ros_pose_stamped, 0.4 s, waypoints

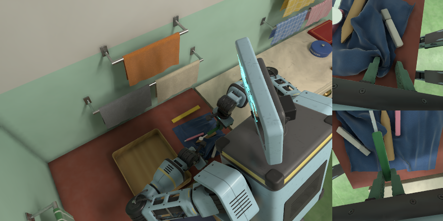R 333 -89 88, -1 0 -100, 100 -10 -1, 15. L 268 84 18, -5 -55 -83, -100 9 0, 35. Base. Camera -16 511 1220, 45 -32 -83, -61 -79 -3
right_pose: {position: {x: 0.3327, y: -0.0894, z: 0.0885}, orientation: {x: -0.740, y: -0.672, z: 0.001, w: 0.003}}
right_gripper: {position: 0.0149}
left_pose: {position: {x: 0.2681, y: 0.0838, z: 0.0175}, orientation: {x: 0.646, y: -0.707, z: 0.195, w: 0.211}}
left_gripper: {position: 0.0348}
base: {forward: 0.0000, left: 0.0000, turn_left: 0.000}

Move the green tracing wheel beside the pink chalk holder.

right_pose: {position: {x: 0.4175, y: -0.0910, z: 0.0842}, orientation: {x: -0.740, y: -0.672, z: -0.001, w: 0.003}}
right_gripper: {position: 0.0079}
left_pose: {position: {x: 0.2675, y: 0.0830, z: 0.0146}, orientation: {x: 0.647, y: -0.706, z: 0.192, w: 0.213}}
base: {forward: 0.0002, left: 0.0000, turn_left: -0.001}
